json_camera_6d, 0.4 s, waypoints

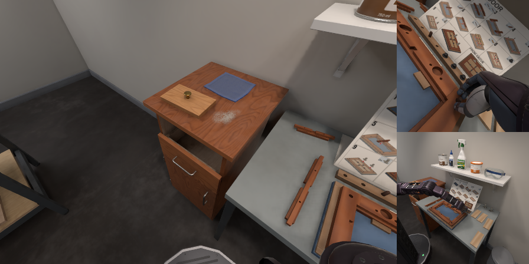R 691 332 331, 2 63 77, 42 -71 57, 15, tips 13 27 104, 20 54 106, 5 54 106, -8 33 51, -18 34 46. Base. Camera 515, 0 -67 -74
{"arm": {"position": [0.691, 0.332, 0.331], "rotation": [-0.909, -0.311, 0.277, 0.416, -0.709, 0.570], "gripper": 0.015, "thumb": [0.013, 0.027, 0.104], "index": [0.020, 0.054, 0.106], "middle": [0.005, 0.054, 0.106], "ring": [-0.008, 0.033, 0.051], "little": [-0.018, 0.034, 0.046]}, "base": [0.000, 0.000, 0.000]}

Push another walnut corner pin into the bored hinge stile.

{"arm": {"position": [0.685, 0.314, 0.325], "rotation": [-0.909, -0.311, 0.276, 0.415, -0.709, 0.570], "gripper": 0.019, "thumb": [0.013, 0.023, 0.105], "index": [0.020, 0.054, 0.105], "middle": [0.005, 0.054, 0.105], "ring": [-0.008, 0.033, 0.055], "little": [-0.017, 0.033, 0.050]}, "base": [0.000, 0.000, 0.000]}
